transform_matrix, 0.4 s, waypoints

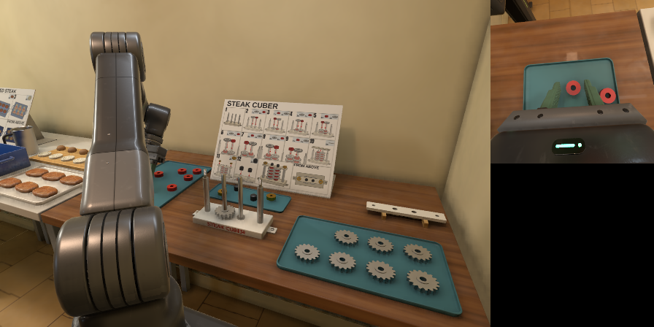R 494 385 47, -57 0 -82, -1 100 0, 46. Base. Camera -153 -271 443, 85 37 -37, 40 -92 -1
matrix: -0.819 -0.007 -0.574 0.494 -0.007 1.000 -0.001 0.385 0.574 0.003 -0.819 0.047; gripper: 0.046
base: 0.000 0.000 0.000

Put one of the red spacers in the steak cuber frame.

matrix: -0.822 -0.005 -0.570 0.493 -0.003 1.000 -0.005 0.388 0.570 -0.002 -0.822 0.023
